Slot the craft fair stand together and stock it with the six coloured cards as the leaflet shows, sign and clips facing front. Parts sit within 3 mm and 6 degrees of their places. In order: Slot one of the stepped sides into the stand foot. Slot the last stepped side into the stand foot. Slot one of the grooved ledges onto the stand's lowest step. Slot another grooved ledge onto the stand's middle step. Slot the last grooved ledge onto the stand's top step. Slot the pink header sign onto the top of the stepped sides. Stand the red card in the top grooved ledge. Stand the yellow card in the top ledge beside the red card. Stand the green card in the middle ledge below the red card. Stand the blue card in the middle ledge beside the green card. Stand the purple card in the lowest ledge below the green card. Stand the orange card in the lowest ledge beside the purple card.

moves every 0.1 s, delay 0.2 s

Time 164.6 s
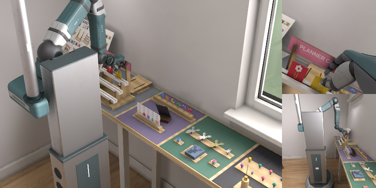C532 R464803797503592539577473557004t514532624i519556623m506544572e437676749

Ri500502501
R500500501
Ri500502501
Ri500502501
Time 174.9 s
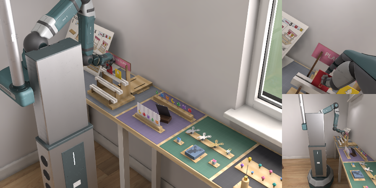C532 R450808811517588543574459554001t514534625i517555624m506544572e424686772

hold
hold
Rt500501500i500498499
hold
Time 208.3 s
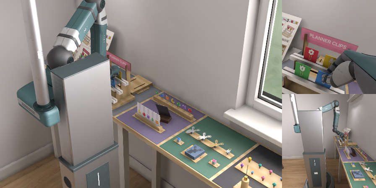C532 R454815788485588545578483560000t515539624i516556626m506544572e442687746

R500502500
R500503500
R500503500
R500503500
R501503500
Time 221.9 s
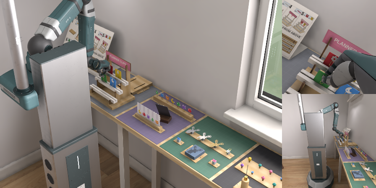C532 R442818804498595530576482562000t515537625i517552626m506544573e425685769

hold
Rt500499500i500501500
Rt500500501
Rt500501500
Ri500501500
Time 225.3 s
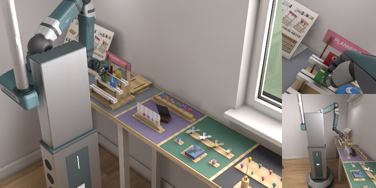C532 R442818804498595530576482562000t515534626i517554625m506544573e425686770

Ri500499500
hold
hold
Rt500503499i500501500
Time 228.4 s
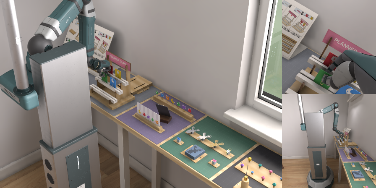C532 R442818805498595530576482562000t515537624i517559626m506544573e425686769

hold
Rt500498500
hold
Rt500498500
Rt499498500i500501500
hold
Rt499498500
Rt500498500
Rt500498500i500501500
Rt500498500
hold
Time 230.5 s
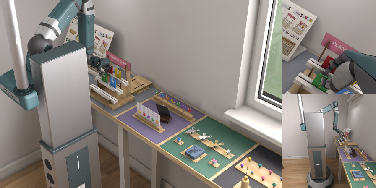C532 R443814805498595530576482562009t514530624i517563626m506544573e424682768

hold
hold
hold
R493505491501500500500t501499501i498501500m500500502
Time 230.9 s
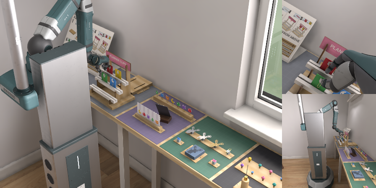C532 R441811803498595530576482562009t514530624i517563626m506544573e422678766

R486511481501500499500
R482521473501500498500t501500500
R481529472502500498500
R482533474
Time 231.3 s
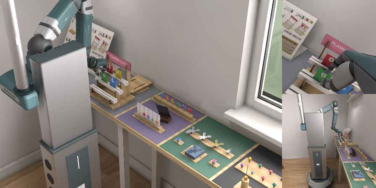C532 R438814799499595531576480562011t514529625i515564626m506544574e423681767

R485533479501500499500
R489528484501500499500
R492522488501500499500
R496512493
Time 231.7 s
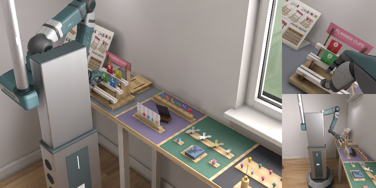C532 R431828788501594533575477562010t515530624i515564626m506544574e429703775

hold
hold
R500500500
hold
B506500500
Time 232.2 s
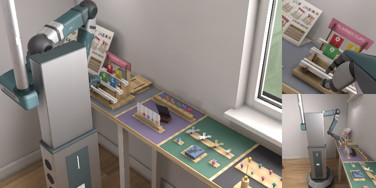C532 R430831786501594534575477562010t515530624i515564626m506544574e430707776

B518500500
B531500500
B543500500
B553500500
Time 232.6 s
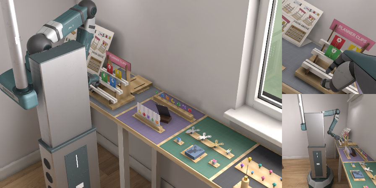C532 R426831791501594534575477562010t515530624i515564626m506544574e426707780

B561500499
B566500499
B568500499
B568500500
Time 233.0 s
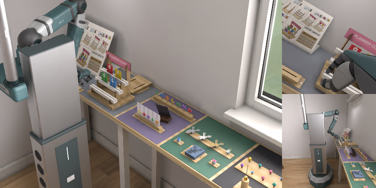C532 R412831806501594534575477562010t515530624i515564626m506544574e414707793

B565500500
B558500500
B550500500
B540500500
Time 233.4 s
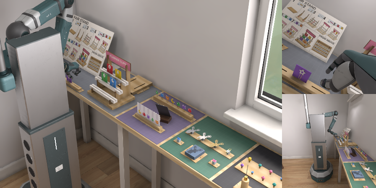C532 R393831826502594534575477562010t515530624i515564626m506544574e395707813

B528500500
B515500500
hold
hold
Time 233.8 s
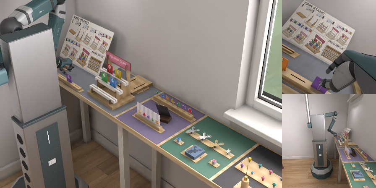C532 R383831837502594534575477562010t515530624i515564626m506544574e384707826

hold
hold
hold
hold
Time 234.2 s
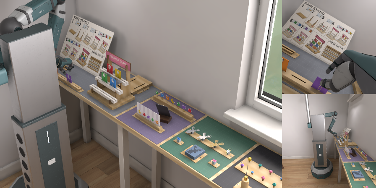C532 R383831837501594534575477561010t515530624i515564626m506544574e383707826

R501501499
R502505498499499499500
R503510497498499498500
R503512497
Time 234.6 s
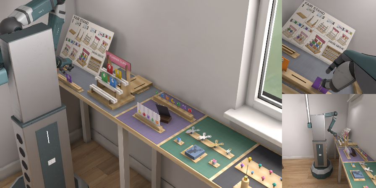C532 R383831837502594534575477562010t515530624i515564626m506544574e383707826

R502511498499500499500
R500510499
R500509500
R500506500500500500500
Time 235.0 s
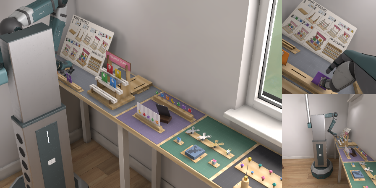C532 R384836836503595532574476563010t515530624i515564626m506544574e384712826

hold
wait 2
Rt500504500i500494500
hold
Rt500504500i501494500
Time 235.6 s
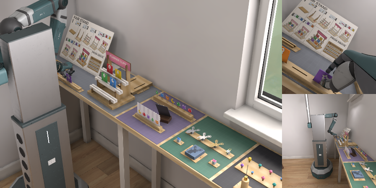C532 R384838836503595532574476563010t515530624i515564626m506544574e385714827

Rt500504500i501494500
Ri501494500
Rt500504500i501494499
Rt500504500i500495499
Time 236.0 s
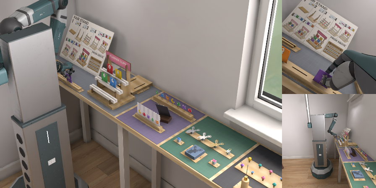C532 R384838836503595532574476563002t515534624i516558626m506544574e385714827

Rt500504500
Rt500500499i500498500m500500499
hold
Rm500500498
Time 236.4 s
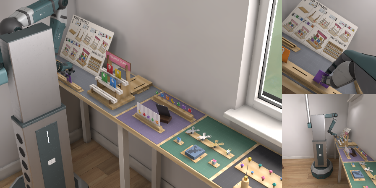C532 R384838836503595532574476563000t515537625i516553626m506544574e385714827

Rt500502500i500497499
R500497500
R500493500
R500488500
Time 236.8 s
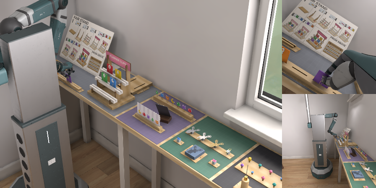C532 R384838836503595532574476563000t515536624i516552626m506544573e385714827

R500484501m500500499
R503480504500500501500
R507476510499501503500
R510475513499502504500
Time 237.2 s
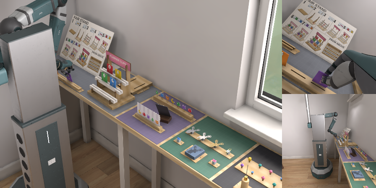C532 R384833836503595532574477563000t515536624i516552626m506544572e384707826

R510478513499502504500
R508485509
R504492505500501501500
hold
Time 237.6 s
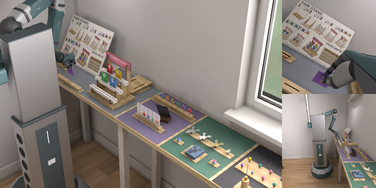C532 R387824840500595531577481561000t515536624i516552626m506544572e382695823

hold
hold
B497500500
B487500500
B474500500
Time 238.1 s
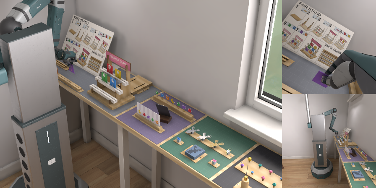C532 R388822842499595531577481561000t515536624i516552626m506544572e381692822

B460500500
B449500500
B440500500
B436500500
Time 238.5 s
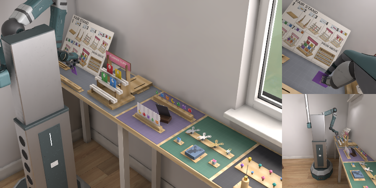C532 R395822835499595530577481561000t515536624i516552626m506544572e388692815

B435500500
B437500500
B443500500
B451500500
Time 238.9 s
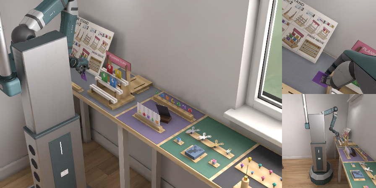C532 R412822816499595531577481561000t515536624i516552626m506544572e405692796

B463500500
B477500500
B491500500
hold
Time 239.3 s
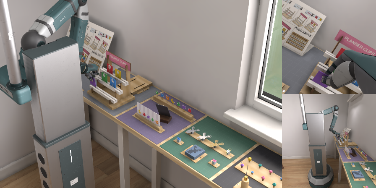C532 R426822801499595531577481561000t515536624i516552626m506544572e419692781

hold
hold
hold
hold
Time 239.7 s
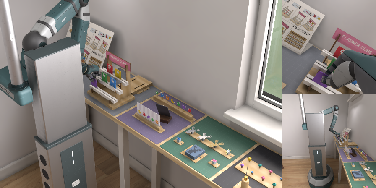C532 R427822799499595530577481561000t515536624i516552626m506544572e420692779

hold
R507503497499502500500
R514506493498504500500
R516506493498504500500
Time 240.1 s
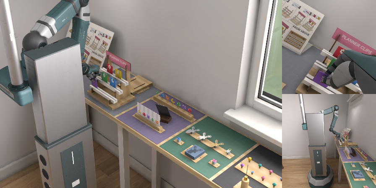C532 R428822799499595531577481561000t515536624i516552626m506544572e420692779

R512504495499503500500
R506502497
hold
hold
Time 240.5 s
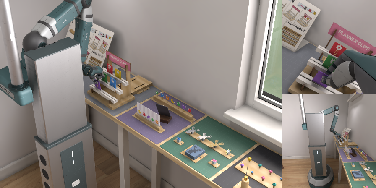C532 R433824797500596529580483557000t515536624i516552626m506544572e424693777

hold
R500501500
R500502500
R501503500
R501504500
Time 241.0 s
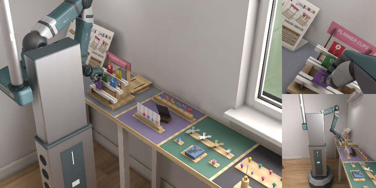C532 R433825797500596529580483557000t515536624i516552626m506544572e425694777

R500504500
R500503500
hold
hold
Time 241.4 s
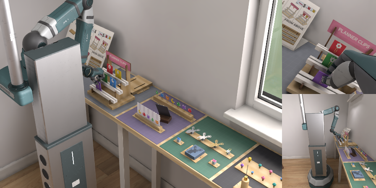C532 R434826797500596529580483557000t515536624i516552626m506544572e425696777

R500500499
hold
hold
hold
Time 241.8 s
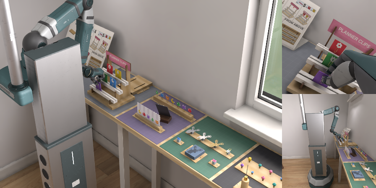C532 R434827797501596529580483557000t515536624i516552626m506544572e425696777

R500501500
R500502500
R500503500499500500500
R500502500500500500500
R500502501503500498500
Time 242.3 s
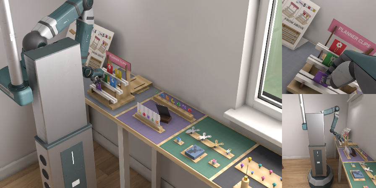C532 R434827797501596528580483557000t515536624i516552626m506544572e425696777

R501502501505500496500
R502502502502500498500
R503501503497500502500
R503500503495500504500
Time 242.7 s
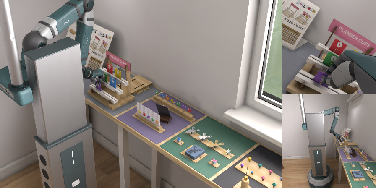C532 R434828797503595531580479556000t515536624i516552626m506544572e426699778

R502500502496500503500
R502500501497500503500
R502500501497500502500
R501500501
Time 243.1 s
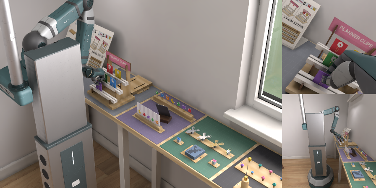C532 R435828798500596527580484557000t515536624i516552626m506544572e425696777

hold
hold
Rt501499500i500501500
hold
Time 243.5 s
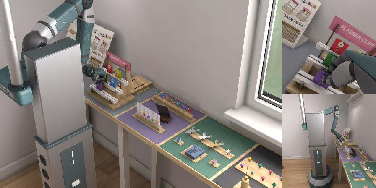C532 R435828798498597525581487558000t515536624i516552626m506544572e425695777

hold
Ri500501500
hold
Rt500499500
Ri500501500
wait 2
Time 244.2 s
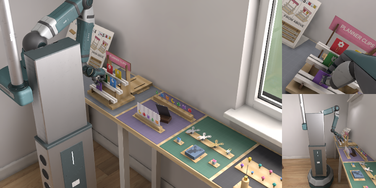C532 R435828798498597525581487558000t515535625i516554626m506544572e425695777

Rt499499500i500501500
hold
hold
Rt500499500i500501500
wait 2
Rt500499500i500501500
hold
Rt500499500
Rt500499500i500501500
Rt500499500
Rt500499500
Rt500499500
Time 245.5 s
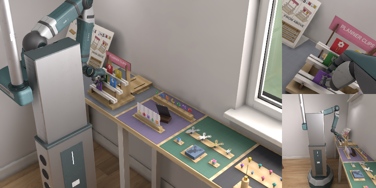C532 R435828798498597525581487558005t514531625i517557625m506544572e425695777

Rt500499500i500501500
Rt500499500
Rt500499500
R500497500t500499500
R500493500t500499500i500501500
R500490500t500499500
R500488500t500499500
R498486498
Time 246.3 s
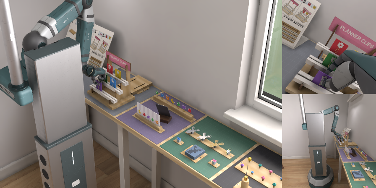C532 R435826798498597525581487558007t514530625i517558625m506544572e424692776

R496485497i500501500
R496489497
hold
hold
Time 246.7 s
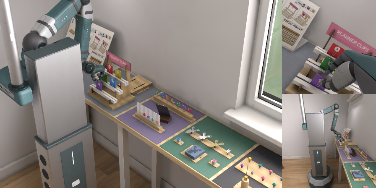C532 R435821797498597525581487558008t514529625i517558625m506544572e423688774

Ri500501500
R498500501501500500500t501500500i499505500m500500502
R486501503503498500500
R474504505506497500500
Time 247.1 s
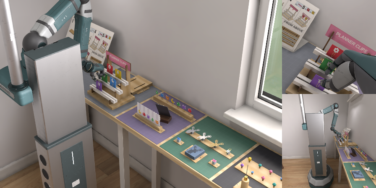C532 R434820797498597525581487558008t514529625i517559625m506544572e422686774

R466514506508496500500i499502500m500500501
R465523506510496500500
R472525505509497501500
R480522504507498501500
